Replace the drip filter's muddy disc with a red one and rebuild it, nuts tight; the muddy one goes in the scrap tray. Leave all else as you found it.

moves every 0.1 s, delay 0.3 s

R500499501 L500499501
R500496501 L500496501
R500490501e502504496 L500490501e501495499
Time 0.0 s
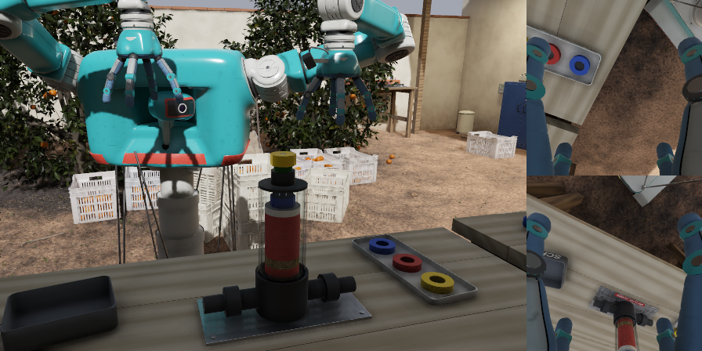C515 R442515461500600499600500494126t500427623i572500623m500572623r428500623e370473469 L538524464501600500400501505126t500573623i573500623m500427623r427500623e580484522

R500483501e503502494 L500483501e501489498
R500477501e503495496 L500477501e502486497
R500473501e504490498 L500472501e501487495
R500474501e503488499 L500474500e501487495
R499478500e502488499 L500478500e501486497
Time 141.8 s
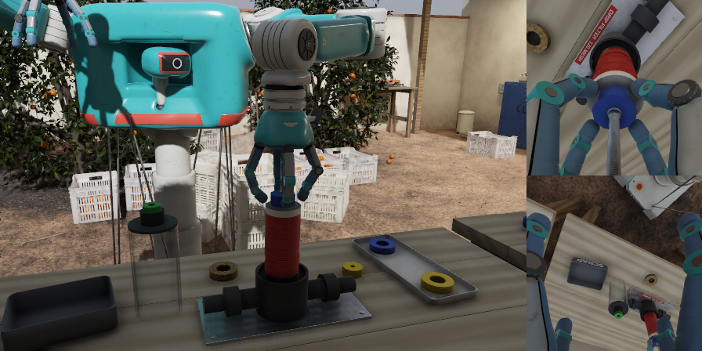C515 R404489456500600501600500494126t500427623i572500623m500572623r428500623e334453469 L508546400500600500597500524045t500529623i528500623m500471623r472500623e546485461

L500499501500443500500e501499501
L500499501501443499500
L500498501501442499500
L500499501500442499500
L500499501500443500500e500499499
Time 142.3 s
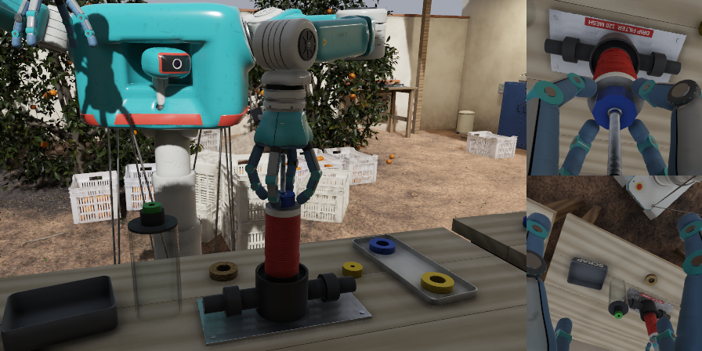C515 R404489456500600501600500494126t500427623i572500623m500572623r428500623e334453469 L508546400500600500524500597045t500529623i529500623m500471623r472500623e547485461

L500499501500443500500
L500498501500442499500
L500498501500442499500
L500498501500443499500
L500499501500442500500e501498501
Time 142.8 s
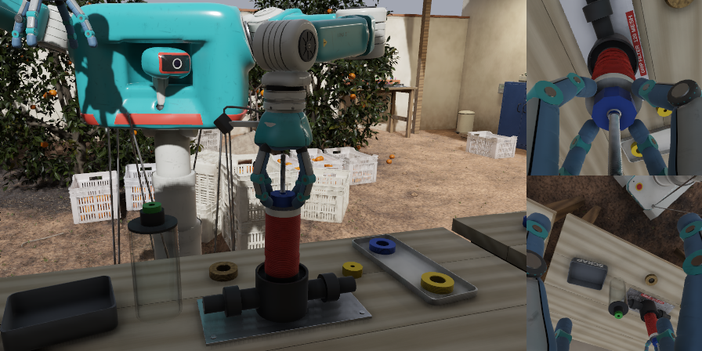C515 R404489456500600501600500494126t500427623i572500623m500572623r428500623e334453469 L508547400500600500424500565045t500529623i529500623m500471623r472500623e547485461

L500499501500442500500
L500498501500446499500
L500499501501467499500
L500498501500488500500
hold
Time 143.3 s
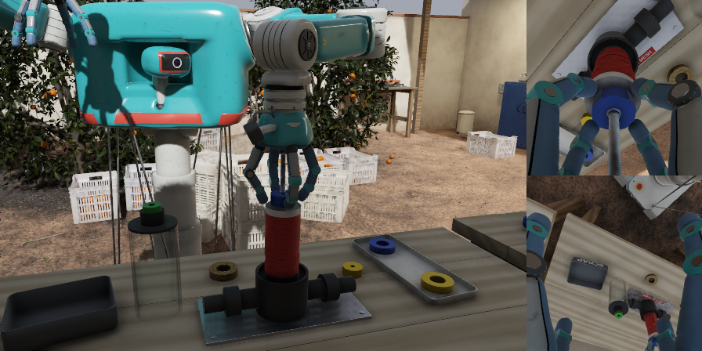C515 R404489456500600500600500494126t500427623i572500623m500572623r428500623e334453469 L508546400500600500408500462045t500529623i529500623m500471623r472500623e547485461

hold
hold
hold
L500499500
L500500500
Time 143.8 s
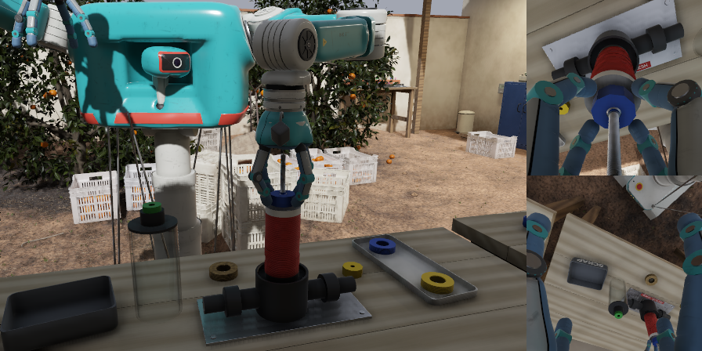C515 R404489456500600501600500494126t500427623i572500623m500572623r428500623e334453469 L508546400500600500423500436045t500529623i529500623m500471623r472500623e547486461

L500500501
hold
hold
L500498501500502500500t500495500i496500500m500505500r503500501
L500498501500504500500i495500500m500506500r504500501
L500498501500507500500t500495500r504500500
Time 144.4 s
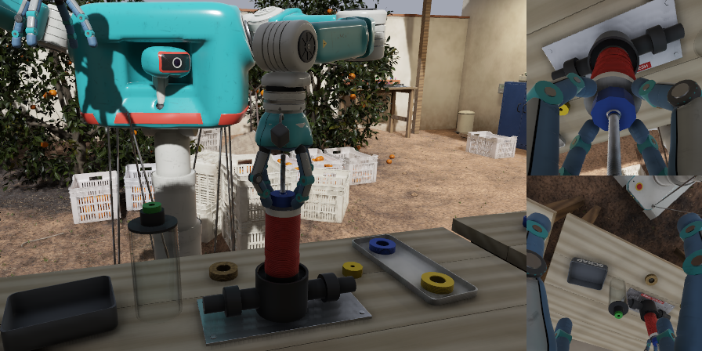C515 R404489456500600501600500494126t500427623i572500623m500572623r428500623e334453469 L508547400500600500423500437045t500529623i529500623m500471623r472500623e547486461

L500498501500514500500t500495500i495500500m500506500r506500500
L500499501500531501500t500495500i495500500m500505500r506500500
L500499501500548501500t500499500i495500500e501498501
L500499501499556500500t500487494i482500492m500519491r518500491
L500499501499558500500t500476486i468500479m500534478r532500478
